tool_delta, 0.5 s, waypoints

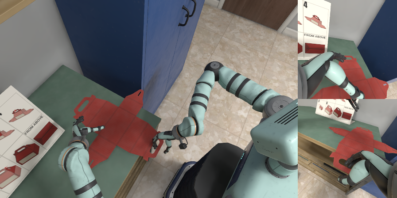R 102 891 246, -13 86 -50, -86 15 48, 36, tips 13 16 104, 18 64 105, 3 64 106. L -185 750 310, 53 50 68, 85 -30 -44, 81, tips 13 17 100, 18 -95 101, 3 -96 102. Base. Camera 901, 5 87 49, 100 -6 0

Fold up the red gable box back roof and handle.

R496446507501500500499t500500500i500499500m501499499 L475468507495527493500t500492502i500504502m500504501 B500500500
